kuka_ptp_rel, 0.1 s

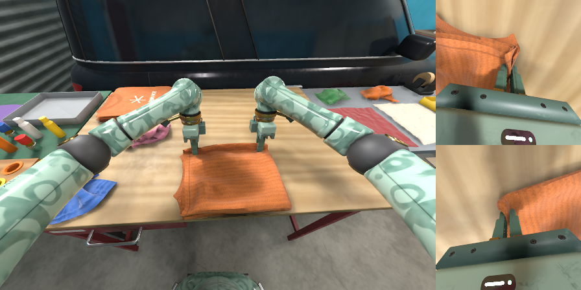R joints 83 23 -68 72 128 -136 4, 561 -160 820, -24 -2 -97, -97 -5 24, 7. L joints 81 15 -66 72 127 -136 17, 546 86 821, -24 -2 -97, 97 5 -24, 8. Torso joints 219. Base. Head 0 49. Camera 197 0 1250, 66 0 -75, 0 -100 0

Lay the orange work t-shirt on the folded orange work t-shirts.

R: GRIP(6.4)
L: GRIP(4.6)
